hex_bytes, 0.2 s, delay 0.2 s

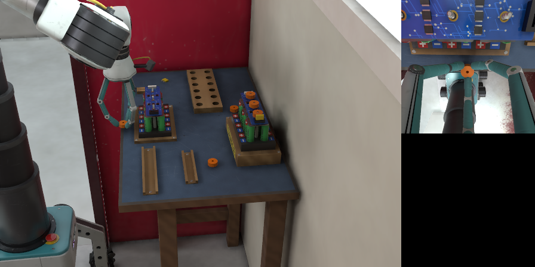R -216 780 1258, 0 100 0, -39 0 -92, 19, tips 0 -15 199, 11 6 199, -17 10 199. Camera 804, 0 55 84, 100 1 0

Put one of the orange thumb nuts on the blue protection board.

9317196767F5812710FA8800800800800800800800800800
